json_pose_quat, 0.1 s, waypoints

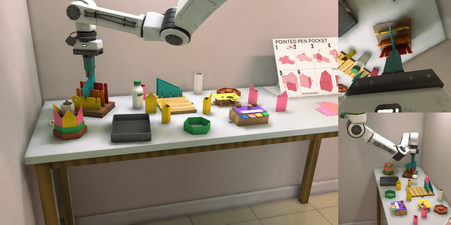R 930 -37 141, -1 0 -100, 89 45 -1, 1. Base. Camera -3 646 443, 58 -72 -38, -77 -63 1
{"arm": {"position": [0.930, -0.037, 0.141], "rotation": [0.004, -0.524, -0.852, 0.002], "gripper": 0.001}, "base": [0.000, 0.000, 0.000]}

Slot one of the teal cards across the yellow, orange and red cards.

{"arm": {"position": [0.930, -0.038, 0.127], "rotation": [0.001, -0.527, -0.850, -0.003], "gripper": 0.000}}
